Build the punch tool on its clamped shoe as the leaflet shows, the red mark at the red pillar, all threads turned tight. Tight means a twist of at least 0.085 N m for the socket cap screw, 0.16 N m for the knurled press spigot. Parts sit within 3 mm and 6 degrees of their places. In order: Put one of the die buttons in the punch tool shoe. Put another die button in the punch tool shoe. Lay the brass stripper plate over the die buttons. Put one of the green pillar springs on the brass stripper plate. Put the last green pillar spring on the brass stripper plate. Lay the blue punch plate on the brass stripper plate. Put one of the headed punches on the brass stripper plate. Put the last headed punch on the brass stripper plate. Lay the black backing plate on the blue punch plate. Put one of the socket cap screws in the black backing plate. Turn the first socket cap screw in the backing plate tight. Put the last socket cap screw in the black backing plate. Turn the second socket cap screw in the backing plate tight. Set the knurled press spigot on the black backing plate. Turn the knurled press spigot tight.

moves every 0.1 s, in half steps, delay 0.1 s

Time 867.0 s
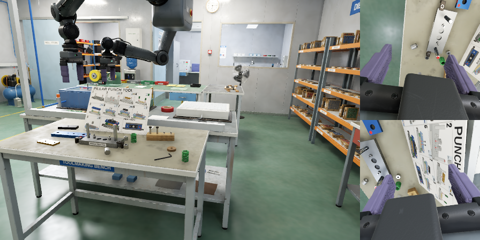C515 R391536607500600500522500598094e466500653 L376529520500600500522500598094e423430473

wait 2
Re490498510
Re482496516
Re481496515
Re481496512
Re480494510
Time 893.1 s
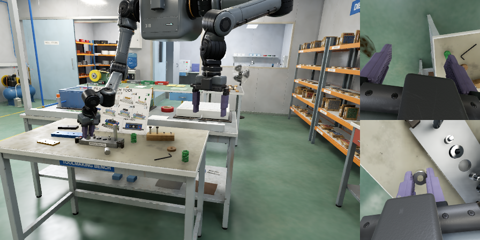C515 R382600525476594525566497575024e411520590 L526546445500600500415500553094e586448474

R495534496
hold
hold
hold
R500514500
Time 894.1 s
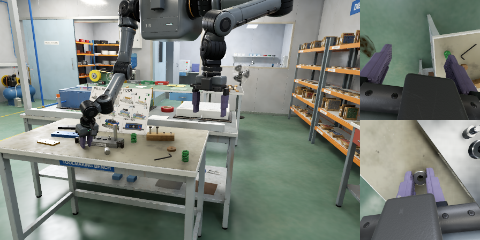C515 R381611524475594525566498575024e419519582 L526546445500600500415500553094e586448474

hold
hold
R500502500500500500511
hold
hold
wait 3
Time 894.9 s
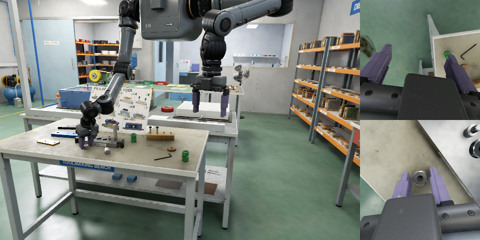C515 R381612524475594525566498575035e419519582 L526546445500600500415500553094e586448474

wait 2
R503484498499498498508
R509458492498496497500
R513448487493484492500
R515454491485468483500
R513462499482456473500
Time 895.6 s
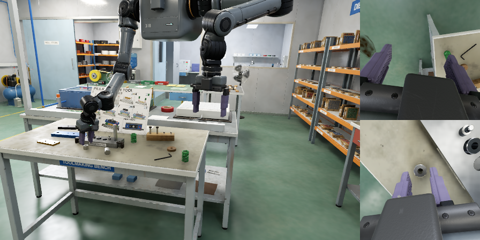C515 R383604522477595520562498579037e418520587 L526546445500600500415500553094e586448474

R509462504483452471500
R508466502485456471500
R508474502488466477500
R505484501494478485500
R503492501499490494500
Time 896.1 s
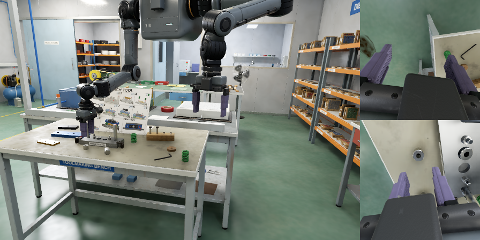C515 R386594522498600501526500597043e428522599 L526546445500600500415500553094e586448474

R500498500
hold
hold
R492522502
R481544504
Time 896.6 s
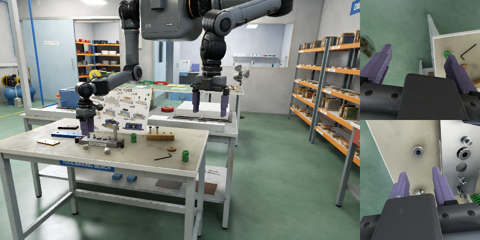C515 R386594522500600500521500598043e429522598 L526546445500600500415500553094e586448474

R480556505
R481558504
R489552504
R496540500
R498526501
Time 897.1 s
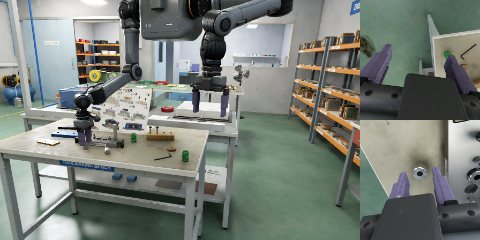C515 R382609524501600500521500598043e430521592 L526546445500600500415500553094e586448474

R500514500
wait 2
R500500500500500500460
R500500500500500500460
R500500500500500500460
hold
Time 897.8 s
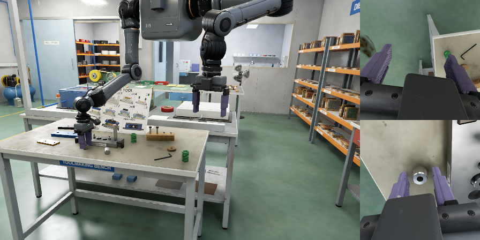C515 R382612524500600500521500598043e430521590 L526546445500600500415500553094e586448474

hold
R500500500500500500473
hold
hold
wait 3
R500472500500502500500
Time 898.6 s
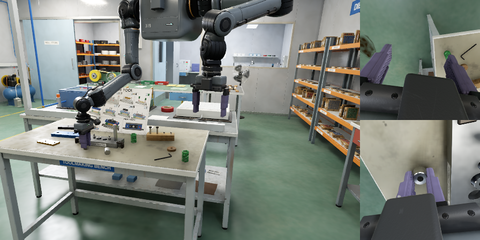C515 R382612524501600500521500598024e430521590 L526546445500600500415500553094e586448474

R505446504500504500500
R522452522500516500500
R541474538500530500500
R553490546500536500500
R553498546502536499500e540496548
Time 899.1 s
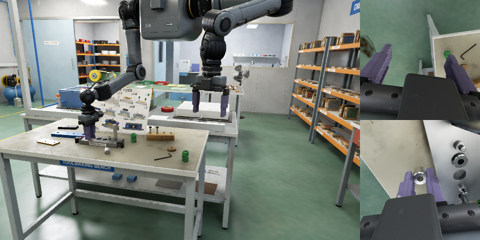C515 R388602529500600499537501593024e435522598 L526546445500600500415500553094e586448474

R551500547502536499500
R551500547500534500500
R545500536500530500500
R530500527500522500500
R513500513500512500500
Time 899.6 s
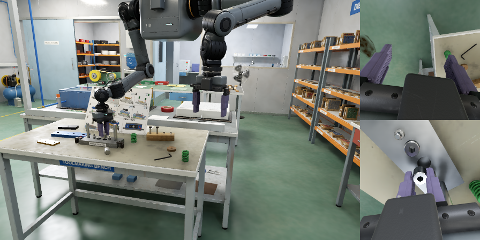C515 R401602541500600499564500577024e446520609 L526546445500600500415500553094e586448474

R505500504
hold
hold
R492510507500498500500
R486520511
